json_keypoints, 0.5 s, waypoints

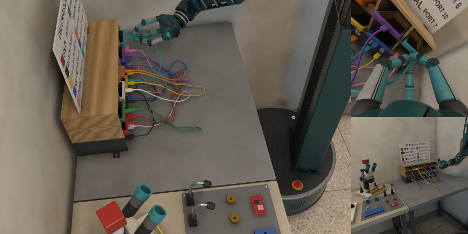R 592 21 152, 94 28 -20, 32 -92 24, 4, tips 0 -9 152, 10 6 155, -9 5 154. Base. Camera 245 1081 1058, 13 -61 -78, -99 -14 -6
{"arm": {"points": [479.0, -13.0, 175.9, 587.8, 31.8, 149.4, 595.6, 9.8, 155.1], "thumb": [0.0, -8.6, 152.3], "index": [10.4, 6.0, 154.9], "middle": [-8.9, 5.2, 153.7]}, "base": [0.0, 0.0, 0.000]}

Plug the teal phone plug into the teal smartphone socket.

{"arm": {"points": [482.2, -12.7, 175.6, 591.7, 30.2, 149.5, 598.1, 11.9, 154.3], "thumb": [0.0, -8.4, 152.2], "index": [7.0, 3.9, 153.3], "middle": [-6.7, 4.0, 152.8]}}
